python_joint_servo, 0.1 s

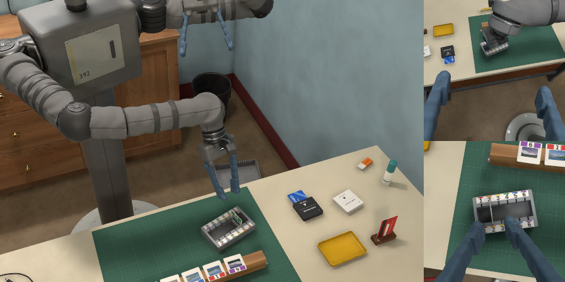R joints 91 -2 -96 72 -143 96 47, 641 101 125, 45 -4 -89, 0 -100 5, 30. L joints 83 65 -24 143 -122 126 -3, 365 229 405, 61 -30 -73, -55 -83 -12, 124. Camera 1311 -479 1170, -57 44 -69, 60 80 1
right.servo_j([1.589, -0.036, -1.676, 1.252, -2.496, 1.678, 0.826])
right.gripper.move(0.030)
left.servo_j([1.448, 1.128, -0.423, 2.500, -2.131, 2.200, -0.055])
left.gripper.move(0.124)

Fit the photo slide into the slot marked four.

right.servo_j([1.536, -0.045, -1.712, 1.208, -2.527, 1.547, 0.916])
left.servo_j([1.444, 1.128, -0.419, 2.500, -2.129, 2.198, -0.055])
